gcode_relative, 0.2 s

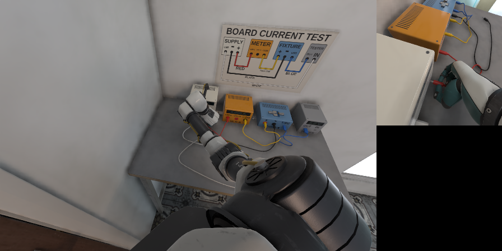R 454 -540 26, 42 -18 -89, -80 -53 -27, 0, tips 17 35 106, 19 56 107, 7 45 63, -10 43 56, -22 41 51. Base. Head -40 49. Camera 52 -55 685, 50 -42 -75, -64 -77 0

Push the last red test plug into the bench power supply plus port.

G91 G1 X0.7 Y-0.6 Z0.1
